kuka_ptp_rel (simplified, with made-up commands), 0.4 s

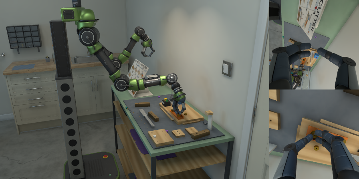R joints 17 25 74 -31 -73 -129, 626 -449 78, 0 -1 -100, -40 92 -1, 5, tips 0 -11 145, 12 10 147, -12 10 147. L joints -10 33 115 -12 -108 -160, 604 133 358, 3 -12 -99, 97 26 0, 15, tips 0 16 130, 12 -15 131, -12 -16 130. Torso joints 705. Base. Camera -39 -1781 778, 24 91 -34, 96 -27 -3

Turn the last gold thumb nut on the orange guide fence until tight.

R: PTP_REL {A1 2.06, A2 -1.81, A3 1.15, A4 12.12, A5 7.43, A6 -20.35}
R: GRIP(4.4)
L: PTP_REL {A1 0.03, A2 0.03, A3 -0.13, A4 0.03, A5 0.07, A6 0.01}
L: GRIP(15.4)
